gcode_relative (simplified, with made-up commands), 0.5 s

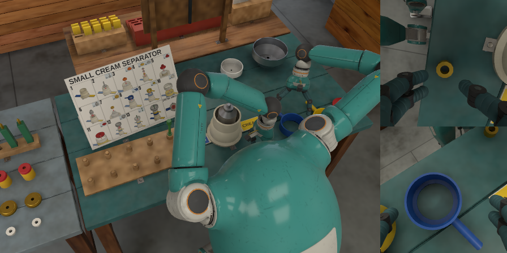R 306 -380 81, -36 30 -88, 64 77 0, 119, tips 0 -69 146, 12 67 147, -12 67 147. L 234 -161 61, -1 0 -100, 100 0 -1, 38, tips 0 28 145, 12 -27 147, -12 -27 147. Base. Camera -264 448 1174, 51 -31 -80, -50 -87 2

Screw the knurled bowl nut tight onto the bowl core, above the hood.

T1 G91 G1 X-12.9 Y-15.7 Z-11.2 A1.3 B1.3 C-0.1 S118.6
T2 G91 G1 X0.0 Y0.0 Z0.0 A0.0 B0.0 C0.0 S38.6
